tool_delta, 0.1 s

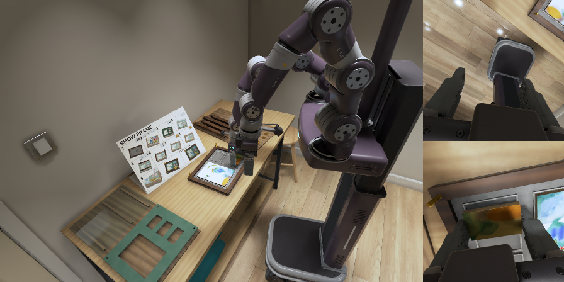R 61 820 924, 0 100 0, -51 0 -86, 74. L 82 549 587, -2 100 0, 18 0 98, 78. Base. Camera 870, -6 60 80, 100 9 0

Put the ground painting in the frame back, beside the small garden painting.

R498498512500499499492 L500500500 B500500500
